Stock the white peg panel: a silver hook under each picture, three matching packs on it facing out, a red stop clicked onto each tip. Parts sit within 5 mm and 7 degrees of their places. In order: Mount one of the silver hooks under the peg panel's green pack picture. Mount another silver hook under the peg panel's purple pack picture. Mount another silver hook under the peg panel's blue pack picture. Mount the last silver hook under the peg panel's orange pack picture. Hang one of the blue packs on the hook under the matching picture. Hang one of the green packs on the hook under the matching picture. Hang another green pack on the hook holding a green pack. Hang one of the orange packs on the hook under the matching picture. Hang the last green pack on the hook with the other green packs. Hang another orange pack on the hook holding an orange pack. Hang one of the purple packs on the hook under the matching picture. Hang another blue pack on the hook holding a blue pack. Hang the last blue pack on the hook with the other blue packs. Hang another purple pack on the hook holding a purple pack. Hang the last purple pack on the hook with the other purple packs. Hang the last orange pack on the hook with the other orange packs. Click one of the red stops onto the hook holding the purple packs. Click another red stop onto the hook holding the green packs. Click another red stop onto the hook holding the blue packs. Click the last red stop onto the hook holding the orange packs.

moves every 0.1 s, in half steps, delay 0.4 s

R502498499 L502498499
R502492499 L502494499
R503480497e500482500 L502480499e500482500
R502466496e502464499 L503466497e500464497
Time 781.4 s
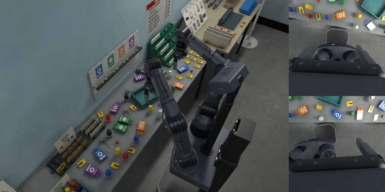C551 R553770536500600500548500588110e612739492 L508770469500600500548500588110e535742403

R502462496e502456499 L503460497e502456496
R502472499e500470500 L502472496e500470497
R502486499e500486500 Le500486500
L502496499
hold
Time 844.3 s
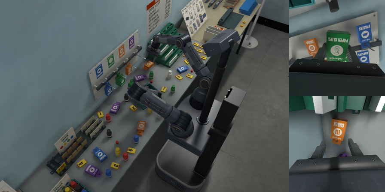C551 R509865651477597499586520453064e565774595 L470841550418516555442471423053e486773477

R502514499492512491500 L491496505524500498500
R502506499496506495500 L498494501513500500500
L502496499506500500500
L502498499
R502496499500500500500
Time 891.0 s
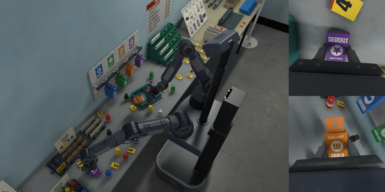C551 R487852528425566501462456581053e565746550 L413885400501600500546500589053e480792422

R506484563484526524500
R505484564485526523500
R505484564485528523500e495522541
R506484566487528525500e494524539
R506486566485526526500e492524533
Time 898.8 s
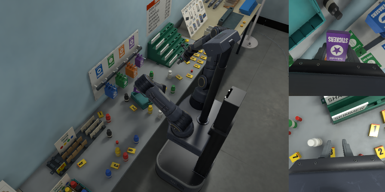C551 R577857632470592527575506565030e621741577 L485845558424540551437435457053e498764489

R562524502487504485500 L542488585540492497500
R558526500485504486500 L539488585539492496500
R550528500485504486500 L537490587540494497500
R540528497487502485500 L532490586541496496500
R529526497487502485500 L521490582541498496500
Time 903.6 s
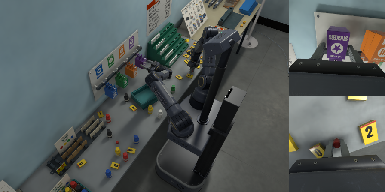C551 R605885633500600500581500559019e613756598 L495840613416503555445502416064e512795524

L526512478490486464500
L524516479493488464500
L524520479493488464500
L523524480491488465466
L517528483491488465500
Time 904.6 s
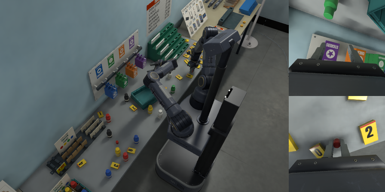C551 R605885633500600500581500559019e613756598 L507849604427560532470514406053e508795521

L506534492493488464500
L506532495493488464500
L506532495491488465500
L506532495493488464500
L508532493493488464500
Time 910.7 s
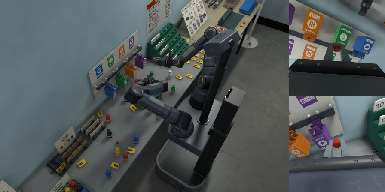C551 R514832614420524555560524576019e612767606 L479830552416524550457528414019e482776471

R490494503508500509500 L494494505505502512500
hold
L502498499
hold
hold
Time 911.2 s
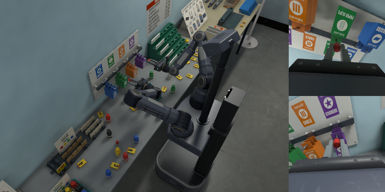C551 R505827607417499556554524581019e601779613 L468826552417499555446524419019e481779470

hold
R502500499
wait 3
R494498505 L493498504
R486498512498500501500 L485498510
R485498513 L484500511
R488498508 L488500508
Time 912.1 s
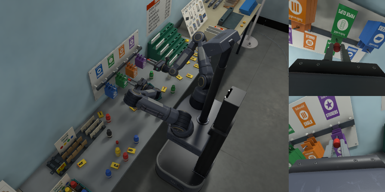C551 R505827607417498556554524581019e601779613 L468826552417498555446524420019e481779470

R491498505 L491498505
R491498505 L493498504
R491498505 L491498505
R490498506 L490498506
R488498508 L488498508
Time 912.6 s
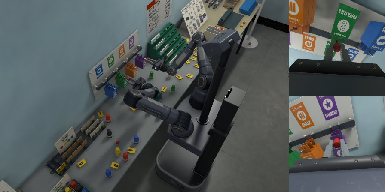C551 R501827610417498556554525581019e600780613 L465826555417498555446524420019e480780470

R487498509 L485498507
R487498509 L484498509
R479498513 L478500511
R476500515 L475500514500500500500
R477500517 L473500515
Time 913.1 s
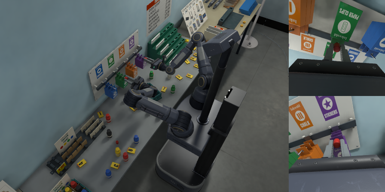C551 R499827611417498555553525581019e599780613 L462826557417498555446524420019e480780470

R477500517
L475500514
hold
R479498515
R480498514 L478500511
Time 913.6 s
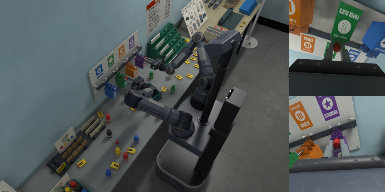C551 R498827611417499555553525581019e598781613 L462826557417498556446524420019e480780470

R492498507 L491500502
R506498498 L503500495
R507498496 L505498493
hold
L503498495
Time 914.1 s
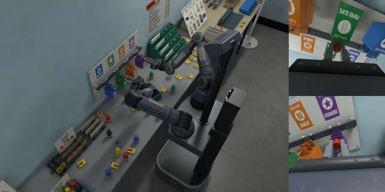C551 R498827611417499555553525581019e598780613 L462826557417498556445524420019e480780470

hold
R506498498500502500511 L503498495500500500511
hold
hold
R505496496501500502500
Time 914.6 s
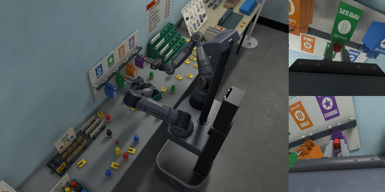C551 R498827611417498555553525581019e599780613 L462826557417498556445524420019e480780470

hold
hold
L503498497
R506500495 L510498494
R512500490499500498500 L521498485499500498500
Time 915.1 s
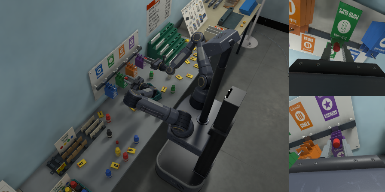C551 R499827611417498556554525581030e599780613 L462826556417498556445524420030e480780470

R522500486495504497500e509496498 L538502470496500495500
R531500481488508495500e510490497 L546504453491502492500
R537504479478514490500 L529510436484506487500
R538508480471516488500 L499514422477508483500
R539516485467518486500 L475522419473510478500
R540522495467520486500 L466524421473510478500
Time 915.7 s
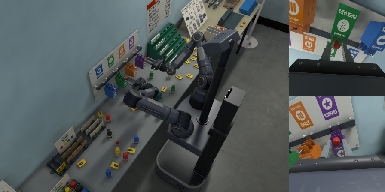C551 R502827609418501557555526579030e601779613 L468827552417501556445524420030e481778468

R534528505469518485500 L463524423473510478500
R526534518467518486500 L463526423473510478500
R518536524467520486500e516496500 L466524424473510478500
R514538525467520486500 L468526425473510478500
R509538526467518486500 L466528421472510477500
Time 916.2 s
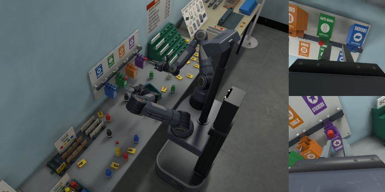C551 R511830606428523565568537563030e603772610 L465831535423524560443517420030e487765446

R506536526470518486500 L472528421474510475500
R504536526469518485500 L475528419472510477500
R502536524467518486500 L477530417473510478500
R501536523467518486500e495516510 L481530419473510478500
R503536521469518485500 L484530416475510477500
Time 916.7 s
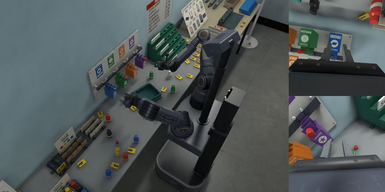C551 R515841613445553564583543536030e606770609 L455839513437554556438508422030e509750428

R501536520469518485500 L487528417473510478500
R501536520467520486500 L490534411473510478500e497492534
R500538518467518486500 L493536411473510478500e487502522
R500538516467518486500 L496542406472508477500e477510517
R500538513470518486500 L498542412472510477500
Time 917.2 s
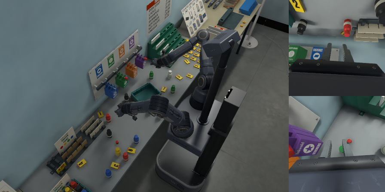C551 R516851619463577553592538509030e604774610 L449847492455577545432503427030e517742434

R500538513470520486500 L501542412471510478500
R501540510467518486500 L505548417472510479500
R502540506467518486500 L507552425473508478500
R503536500470518486500 L509552440473508478500
R503532497470518486500 L509550452473510478500
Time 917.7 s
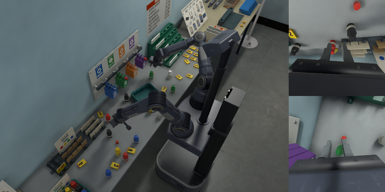C551 R515861623481593533596525484030e599783614 L447857469476593527426500433030e511745439

R505522496474514488500 L508538472479508484500
R505514496481512493500 L507524486485506489500
R503504497490506498500 L505510496492502494500
hold
R502498499500500500500
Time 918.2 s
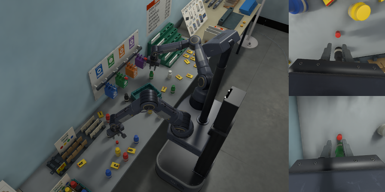C551 R515870624496600509594507466030e594792617 L448869454494600507421500439030e502750444

hold
hold
hold
L501500502
L503500503
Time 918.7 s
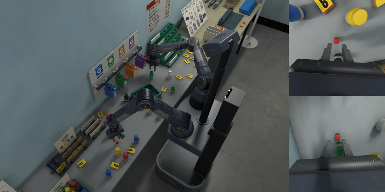C551 R516872624499600500592501460030e592795617 L449872452500600500419500441030e499753448

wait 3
R502512499 L502512499
R503526500 L503526497
R504540499502500499500 L503538497
R506542498e494530505 L503542497
R503538497 L503540497
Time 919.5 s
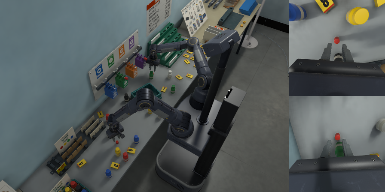C551 R516872624499600500592501460030e592795617 L449872453500600500419500441030e498753448

R503530497 L503530497
R502520499500500500500 L503520500
R502512499 L500512500
hold
R502500499 L502500499
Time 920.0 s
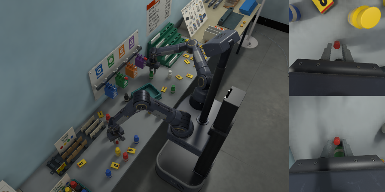C551 R516882624500600500592500460030e592801618 L449882452500600500419500441030e493759449

hold
R503498500500500500470 L503498500500500500470
hold
hold
hold
hold
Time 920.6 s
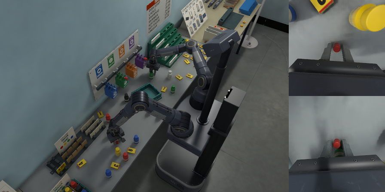C551 R516885624500600500592500460030e591802618 L449885452500600500419500441030e492760450

hold
R502494499 L502496499
R502488499 L502490499
R502474499 L502480499501500502500
R503460497 L500470500
R509452492 L498458504504500505500
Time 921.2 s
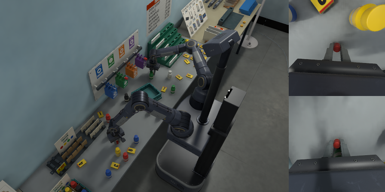C551 R516885624500600500592500460019e591802618 L449885453500600500419500441019e492760450

R520450486 L495448510506500510500
R531460478 L492446518511500516500
R540468473 L487446525514498520500e539470469
R542476469 L483448530515498521500e536474469
R538476465 L479450534517498523500e533478474
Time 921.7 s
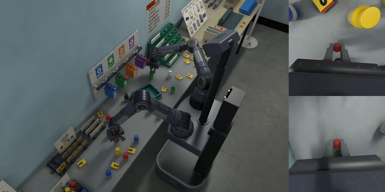C551 R517876623500600500592500460019e594796618 L449878453498600502419499441019e497754448

R531476460503498500500 L479454539518500521500e528482481
R523472459508494503500 L481458543518500521500e525484484
R515468459518490508500 L482458544517498523500e524486485
R509468461525486510500 L482460544517498523500
R502466459530482514500 L483462548517498523500
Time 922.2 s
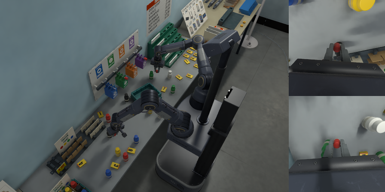C551 R526869616500600501592500460019e602789617 L445865460481597513421493440019e505748442

R493464458531480515500 L485464550517498523500
R487464461531482515500e490464479 L486464551517500523500
R485464461533482514500e482470482 L487464553517500523500
R483464462532482512500 L490466550517498523500
R480464462532482512500 L495468552517498523500
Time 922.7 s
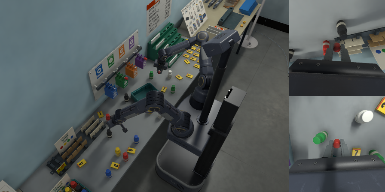C551 R529862606492598518595513471019e606778613 L440855472463589527423487437019e511745438

R477464461531480515500 L496466554517498523500
R476464463531480515500 L500468555515500521500
R474464464533482514500 L506468556517500523500
R472466461533482514500e449496483 L509470553517498523500
R469464461533480514500e446500483 L511470553518498521500
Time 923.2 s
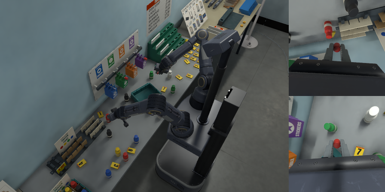C551 R524852595473586544595531496019e599767606 L437846487444573540428481433019e513745432

R469464464531482515500 L517470554518500521500
R466464466531482515500 L522472550517500523500
R463464466533482514500 L526474549517500523500
R460464469533482514500 L530474548517498523500
R455466472533480514500 L535476547517498523500
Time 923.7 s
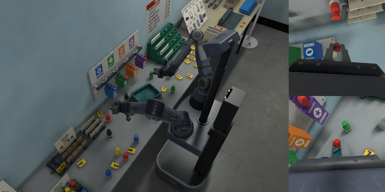C551 R516842585454565560588540523019e586765601 L438838501431554548433478429019e509749428

R452468481531480515500e456512482 L536478543517498523500
R449470486531482515500e460516487 L539478540517500523500
R446474496531482515500 L538480538515500521500
R446478504533482514500 L533482538515498521500
R449482512533480514500 L521484537517498523500
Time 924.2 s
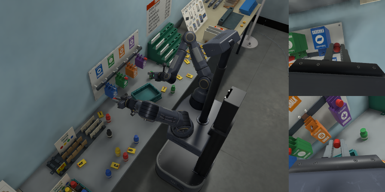C551 R506834578438542566578541547019e575765595 L445832512423534554438476426019e502754430

R458486515530480514500 L502488530517498523500
R468490515529482512500 L491492521514498520500
R479492510522488510500 L492494512509500513500
R490494503514492507500 L495494507505500509500
R497496500505496503500
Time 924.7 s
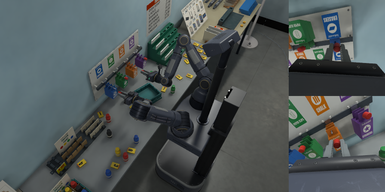C551 R491828578422512562562531572019e566770592 L453827523418508556444476421019e487767439

hold
hold
hold
hold
R503498503
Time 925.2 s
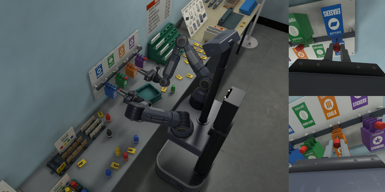C551 R486827580417499556554524581019e565771592 L451826526417498556446476419019e484772441

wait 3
R493498501501500502500 L493498504
R487496503 L484498509499500498500e502496506
R485496505 L484500511e501496510
R490496506 L488498510
R491498508 L491498508
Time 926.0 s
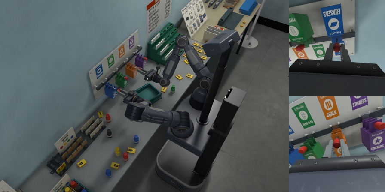C551 R486827580417499556554524581019e565771593 L451826526417498556446476419019e484772441

R492500507 L492498507
R492498507 L492498507
R488498508 L491498508
R485498510 L487498509
R487500509 L487498509
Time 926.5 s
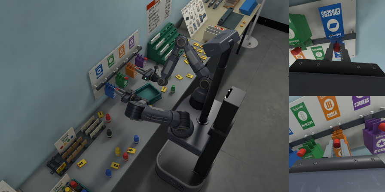C551 R483826582417498556554524581019e565771593 L446826528417499556446476419019e484771442

R485498510e500508506 L485498510
R478498514e500508506 L479498513
R475498516e500506503 L476498515
R473498515 L473500515
hold
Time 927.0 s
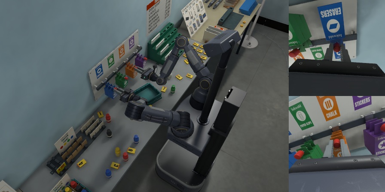C551 R480826583417498556554524581019e565772593 L444826530417499556446476419019e483772443

hold
hold
hold
R493498504 L493498504
R505498496 L505498496
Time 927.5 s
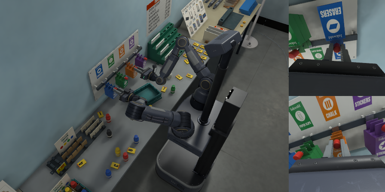C551 R480826584417498556554524581019e565773593 L444827530417499556446475419019e483773443

R506498495 L506498495
hold
R505498496
hold
R505498496500500500511 L505498496500500500511
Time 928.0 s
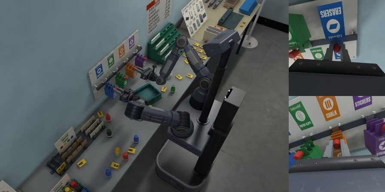C551 R480826584417498556554524581019e565772593 L444827530417499556446476419019e483772443

hold
hold
hold
hold
hold
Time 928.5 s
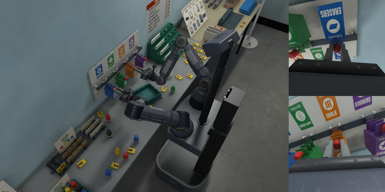C551 R480826584417498556554524581019e565772593 L444826530417499556446476420019e483772443

hold
hold
hold
R515498493 L513498491
R530496482 L528496481
R557488475 L546488458
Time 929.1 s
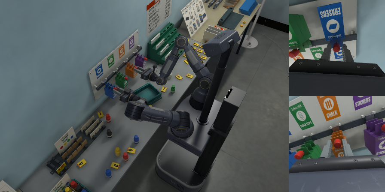C551 R480826583417498556554524581030e565772593 L444827530417499556446476419030e484772442

R577478473 L556478439
R585470480e535470504 L552468432
R579468488 L543466437
R557476496 L529474454
R536484499 L518484472
